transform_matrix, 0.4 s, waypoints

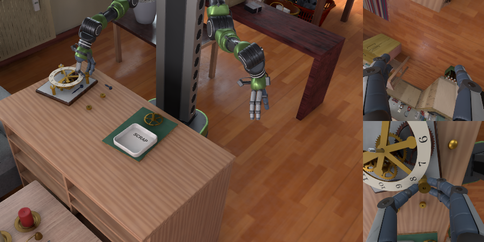R 483 -206 882, 0 0 -100, -99 15 0, 17, tips 0 -17 144, 12 16 146, -12 17 146. L 532 686 1057, 33 34 -88, -94 6 -33, 126, tips 0 75 145, 12 -74 147, -12 -74 147. Base. Camera 1766 920 2073, -68 -31 -67, -46 89 4
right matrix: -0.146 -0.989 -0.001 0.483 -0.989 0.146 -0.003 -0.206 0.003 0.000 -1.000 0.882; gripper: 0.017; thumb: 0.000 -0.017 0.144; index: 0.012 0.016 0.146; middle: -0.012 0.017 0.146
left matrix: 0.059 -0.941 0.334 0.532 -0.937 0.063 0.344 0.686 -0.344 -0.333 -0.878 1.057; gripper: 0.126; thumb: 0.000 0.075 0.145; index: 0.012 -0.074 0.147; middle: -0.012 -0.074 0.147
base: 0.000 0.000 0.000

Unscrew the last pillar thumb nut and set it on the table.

right matrix: -0.734 -0.679 -0.007 0.482 -0.679 0.734 0.001 -0.208 0.005 0.005 -1.000 0.883; gripper: 0.025; thumb: 0.000 -0.022 0.144; index: 0.012 0.021 0.146; middle: -0.012 0.022 0.146
left matrix: 0.059 -0.941 0.334 0.532 -0.938 0.062 0.342 0.686 -0.343 -0.333 -0.878 1.057
